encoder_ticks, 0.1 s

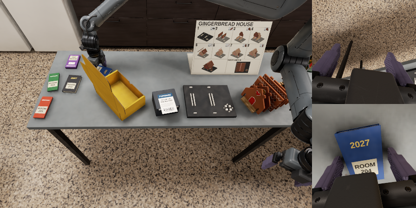R joints -31 31 28 66 -51 -34 -79, 111 -591 875, 0 0 -100, 98 19 0, 94. L joints -21 -2 17 122 19 -102 -35, 283 367 1077, 0 0 -100, 0 -100 0, 94. Torso joints 728. Base. Camera 617 64 1678, -49 -25 -83, -50 86 3
1692,2405,2366,2798,1473,1659,1152,94,1814,2023,2242,3436,2264,884,1646,94,728,0,0,2048

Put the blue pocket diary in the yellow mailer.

1692,2405,2367,2798,1473,1659,1152,88,1814,2023,2242,3436,2264,884,1646,94,728,0,0,2048
